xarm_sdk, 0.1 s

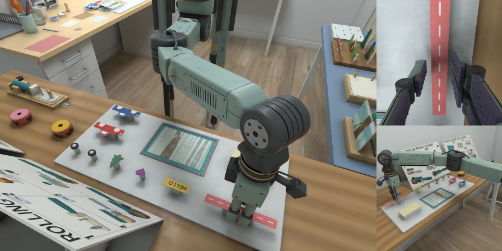R 896 90 47, 1 0 -100, 92 -39 1, 32. Base. Camera 1110 -30 496, -72 1 -69, 0 100 2
arm.set_servo_cartesian([895.6, 90.3, 46.6, 179.7, -0.1, 67.3])
arm.set_gripper_position(224)
base.move(0.0, 0.0, 0.0)

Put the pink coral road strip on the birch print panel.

arm.set_servo_cartesian([896.3, 90.5, 46.7, 179.6, -0.1, 67.3])
arm.set_gripper_position(110)
base.move(0.1, 0.0, 0.0)
